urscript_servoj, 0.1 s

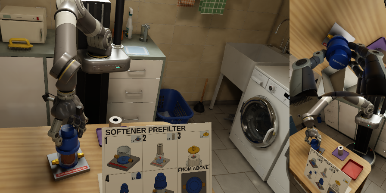R joints 44 51 33 68 -50 81 -163, 674 -299 157, 0 0 -100, -63 78 0, 71, tips 0 -45 176, 30 38 178, 0 49 178, -30 37 178. Torso joints 776. Camera 1481 -435 814, -76 42 -49, 42 90 13
servoj([0.7672, 0.8938, 0.5757, 1.1866, -0.8784, 1.4117, -2.8432])
rq_move(137)
set_thumb([0.000, -0.045, 0.176])
set_index([0.030, 0.038, 0.178])
set_middle([0.000, 0.049, 0.178])
set_ring([-0.030, 0.037, 0.178])
set_torso([0.776])

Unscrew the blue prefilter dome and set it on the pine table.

servoj([0.7702, 0.8882, 0.5785, 1.1924, -0.8803, 1.4063, -2.8586])
rq_move(161)
set_thumb([0.000, -0.022, 0.171])
set_index([0.030, 0.026, 0.175])
set_middle([0.000, 0.034, 0.176])
set_ring([-0.030, 0.025, 0.175])
